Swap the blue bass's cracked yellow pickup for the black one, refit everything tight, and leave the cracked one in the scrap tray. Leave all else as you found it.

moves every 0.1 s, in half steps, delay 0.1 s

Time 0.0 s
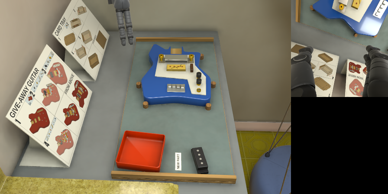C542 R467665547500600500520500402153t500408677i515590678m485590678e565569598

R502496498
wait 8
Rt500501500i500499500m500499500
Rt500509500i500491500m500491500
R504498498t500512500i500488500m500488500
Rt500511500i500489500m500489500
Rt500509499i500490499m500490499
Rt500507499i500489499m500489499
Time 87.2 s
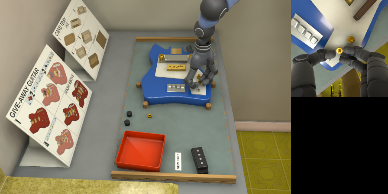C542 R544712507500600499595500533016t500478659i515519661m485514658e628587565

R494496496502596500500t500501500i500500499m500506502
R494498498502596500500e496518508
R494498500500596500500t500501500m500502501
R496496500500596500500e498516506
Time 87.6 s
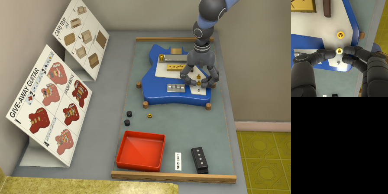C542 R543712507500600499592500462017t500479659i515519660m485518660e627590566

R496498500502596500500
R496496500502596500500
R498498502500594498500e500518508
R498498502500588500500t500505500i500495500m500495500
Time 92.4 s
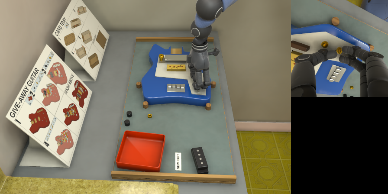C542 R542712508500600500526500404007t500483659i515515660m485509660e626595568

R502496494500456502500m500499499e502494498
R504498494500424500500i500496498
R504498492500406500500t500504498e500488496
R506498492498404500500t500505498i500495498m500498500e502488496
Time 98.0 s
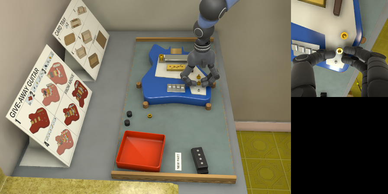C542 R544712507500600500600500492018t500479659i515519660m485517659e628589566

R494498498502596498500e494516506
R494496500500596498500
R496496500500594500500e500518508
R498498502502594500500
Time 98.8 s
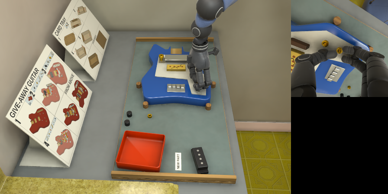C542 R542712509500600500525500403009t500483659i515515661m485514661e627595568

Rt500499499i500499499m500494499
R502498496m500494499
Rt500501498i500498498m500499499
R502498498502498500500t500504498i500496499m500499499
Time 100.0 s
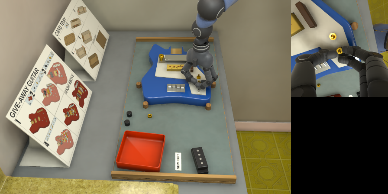C542 R543712507500600500592500460005t500484659i515515661m485506658e627590566

R508498496500404502500e506490498
R508498498500406502500e506490498
R508498500500406500500e504492498
R508498500498404500500e506492498
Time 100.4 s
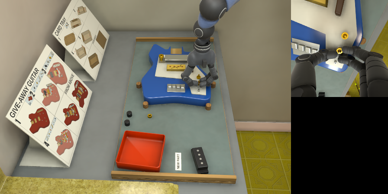C542 R544712507500600500595500530005t500484659i515515661m485506658e628587565

R508498502498410500500t500505498i500494498e508490498
R506498502500434500500t500502499i500498499
R504498500500462500500t500499500i500501500m500501500
R502498498500492500500t500498500i500503500m500503500
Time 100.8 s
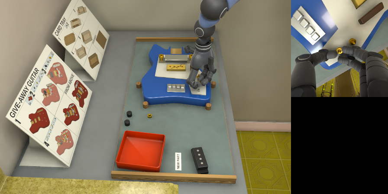C542 R545711508500600500568500573005t500483659i515515661m485506658e629585564

R500498496500522500500t500496500i500504500m500504500
R498498496500556500500t500495500i500505500m500505500
R496498494502582500500t500497499i500503499m500510501e496514506
R496496494502594500500m500509502
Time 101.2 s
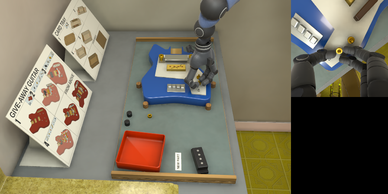C542 R545712508500600500590500543015t500478659i515519660m485512658e628587565

R494496496502596500500t500501500e496516506
R494498498502596500500t500501500
R494498498500596500500i500499500e496518506
R496498500500596500500m500501500
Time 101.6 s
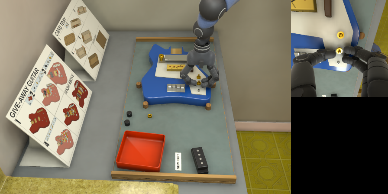C542 R543712507500600500593500463017t500479659i515519660m485518660e627590566

R496496500502596500500
R496496500502596498500e494518506
R498498502500594498500
R498498502500588500500t500504500i500496500m500496500e502516508
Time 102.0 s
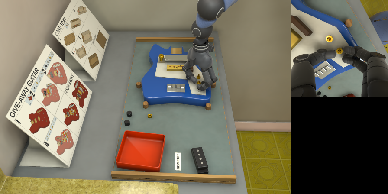C542 R542711508500600500553500415017t500479659i515519660m485518659e627594567

R498498500502564500500t500505500i500495500
R500498498502534500500t500505500m500496500
Rt500504500i500495500m500495500
R502498498500502500500t500499500i500501500
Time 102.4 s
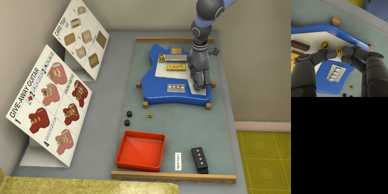C542 R542711509500600500524500403009t500483659i515515660m485513660e627595568

Rm500496501
Ri500500499m500495500
R502498498500498500500m500495500
R502496496500490500500t500502499i500499500m500500499
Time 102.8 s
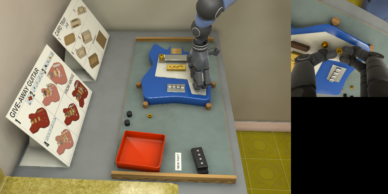C542 R542712509500600500525500403008t500482659i515515660m485509660e627595568

R502496496500476500500t500504498i500498499m500500499
R502496494500446500500e502494498
R504498492500416502500t500504499i500497499
R504498492500406502500i500496499m500499500e502488496
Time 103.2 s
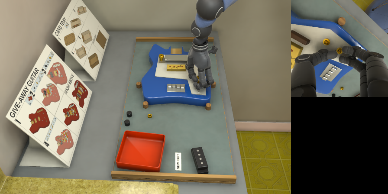C542 R542711508500600500567500426006t500483658i515515660m485509659e627593567

R506498494500406500500t500504498m500498499e500486494
R506498494500404500500t500505498i500495498
R508498494498406500500i500494498m500498499e504492498
R508498496498406500500t500506497m500498499e506490498
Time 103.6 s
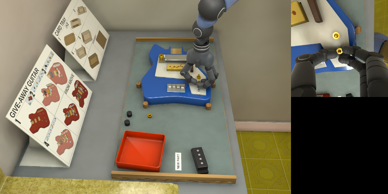C542 R543711507500600500598500479005t500483659i515515660m485507658e627590566

R508498498500406500500t500507497i500494497e506490498
R508498498500406502500e506492498
R508500500498406500500e506490498
R508500500498410500500t500504498i500495498e506490498
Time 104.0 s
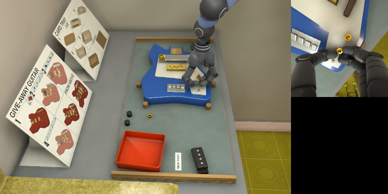C542 R544711507500600500588500548004t500484659i515515660m485506658e628586564

R506498500500436500500t500501499i500498499
R504500500500466500500t500499500i500501500m500501500
R504500498500496500500t500497500i500502500m500503500
R502498496500526500500t500496500i500504500m500504500
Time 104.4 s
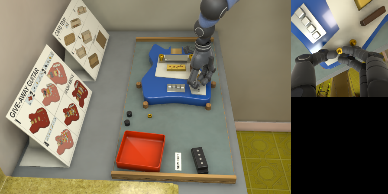C542 R545711508500600500570500572006t500483659i515516660m485507658e629585564

R498498496502560500500t500495500i500505500m500506500
R496498496502584500500i500502500m500510501e496516506
R494498494502594500500t500499500m500509502
R494496496500596500500t500501500e498518508
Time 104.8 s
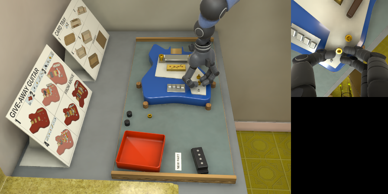C542 R544712507500600500597500524017t500478659i515519660m485516659e628588565

R494498498500596500500
R494496498502596500500
R496498500502596500500e496516506
R496498500500596500500
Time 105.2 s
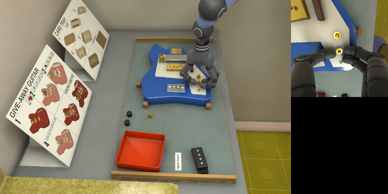C542 R543712508500600500589500454017t500479659i515519660m485518660e627591566

R496496500500596500500
R498498502502596498500e498516506
R498498502502586498500t500506500i500495500m500496501
R498498500500560500500
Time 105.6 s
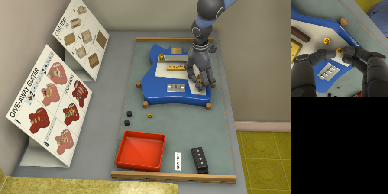C542 R542711508500600500538500407015t500480659i515518660m485518660e627594567

R500498498500532500500i500495500m500495500
Rt500499500i500495500m500494500
Ri500499499
Ri500500499m500495500
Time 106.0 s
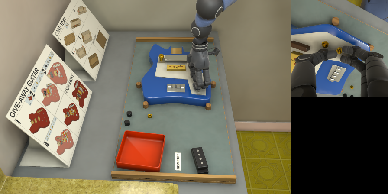C542 R542711508500600500524500403009t500482659i515514661m485511660e627595568

Rt500501499i500498499m500500499
Rt500504498i500496498m500499498
R502496498500490500500t500506497i500494498m500498498
R502496496500474500500e500494498
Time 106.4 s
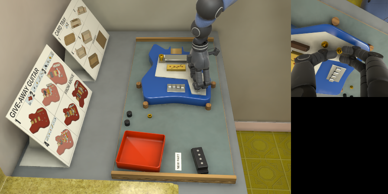C542 R542712508500600500527500404007t500483659i515515660m485509659e627595568

R502496494500442500500t500506497
R504498492500414502500i500493497m500498499e502490496
R504498492500404502500t500506497e502488496
R506498494500404500500t500507496i500492496m500498499e502488496
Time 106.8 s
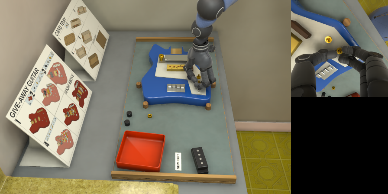C542 R543711508500600500580500440005t500483659i515515661m485507658e627592567

R506498494500406500500
R508498494500406500500e504492498
R508498496498404500500e506490498
R508498496498404500500e506490498
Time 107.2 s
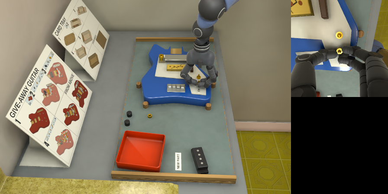C542 R544711507500600500600500508005t500483659i515515661m485506657e628589565

R508498498500406502500e506490498
R508498500500406502500e506490498
R508498500500414500500t500504498i500494498e504492498
R506498500500438500500t500501499i500499499e504496500
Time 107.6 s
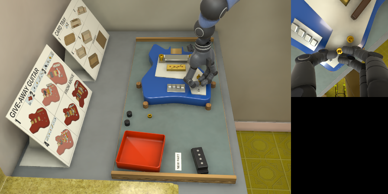C542 R545711508500600500578500563005t500483659i515515661m485506657e628586564

R504498498500468500500t500499500i500501500m500501500
R502498498500500500500t500497500i500503500m500503500
R500498496500530500500t500496500i500504500m500504500
R498498496500562500500t500495500i500505500m500508501
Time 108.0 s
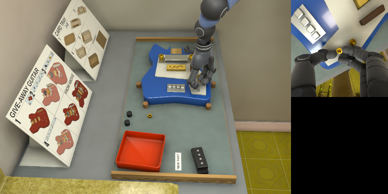C542 R545711508500600500575500566010t500481659i515517661m485508657e629586564

R496498494500584500500t500498500i500503500m500509502e496516506
R494496496502594500500m500508502
R494496496502596500500i500500499m500506501
R496498496500596500500t500501499m500503501e498518506
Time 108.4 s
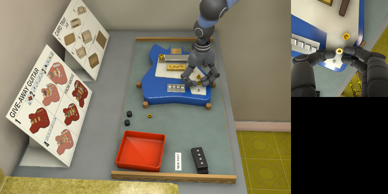C542 R544711507500600500600500495018t500478659i515519660m485518659e628589566

R496498498500596500500t500501500
R496496500502596498500t500501500
R496496502502594498500e496518506
R496498500502596500500
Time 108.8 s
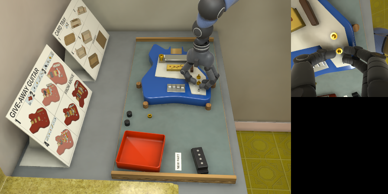C542 R542711508500600500572500430017t500479659i515519660m485518660e627592566

R498498502502596500500e500516508
R498498502500586500500t500505500i500495500m500495500
R498498500500556500500
R500498498500528500500t500505500
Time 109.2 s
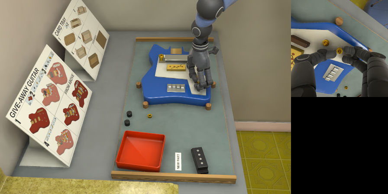C542 R542712509500600500528500404011t500483659i515516660m485515660e627595568

R500496498t500499500i500495500m500495500
Ri500501500m500495500
Ri500501500m500495500
Rm500495500
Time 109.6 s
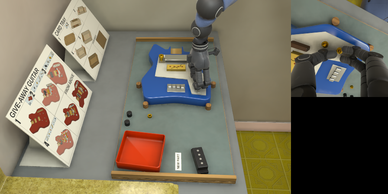C542 R542711509500600500524500403008t500482659i515516660m485509660e627595568

R500498498500498500500t500503498i500497499m500500499
R502498496500488500500t500505498i500495499m500499499
R502496496500470500500t500505498i500495498e500492496
R502496494500440500500
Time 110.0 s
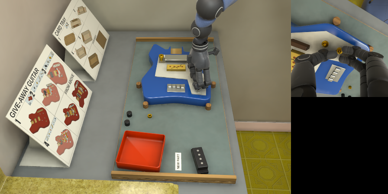C542 R542711508500600500535500406006t500484658i515515661m485508659e627594568

R504498492500414500500t500505498i500494498m500498499
R506498492500404500500i500493497e502490498
R506498494500404502500t500505497m500498499e504486496
R508498494500406502500t500506497
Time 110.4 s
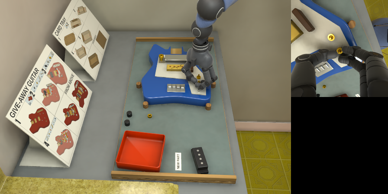C542 R543711507500600500586500449005t500484658i515515661m485507658e627591566

R508498496498406500500i500492496m500498499e504492498
R508498498498404500500e504490496
R508498498500406500500e504488496
R508498500500406500500e506490498
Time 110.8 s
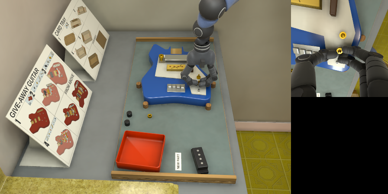C542 R544711507500600500596500527004t500484659i515515661m485505658e628588565

R508498500500406500500e506490498
R506498502500416500500t500504498i500495498e506492500
R504498500500442500500t500501500i500499500
R504498500500472500500t500499500i500501500m500501500
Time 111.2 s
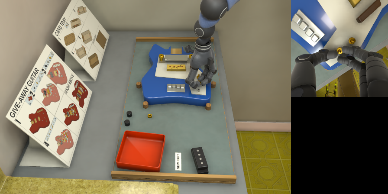C542 R545711508500600500571500570004t500484659i515515661m485505658e629585564

R502498498500502500500t500497500i500503500m500503500
R500498496500530500500t500496500i500505500m500505500
R498498496500562500500t500495500i500505500m500509501e500512506
R496498496500586500500t500498500i500502500m500510502
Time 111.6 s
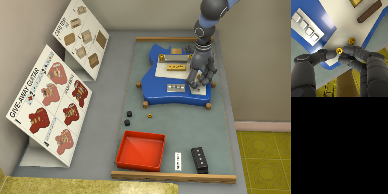C542 R545711508500600500589500547014t500479659i515520661m485511658e629586565

R494496494502596500500i500500499m500509502
R494498496502598500500e494516506
R494498498502598500500
R494496498500598500500
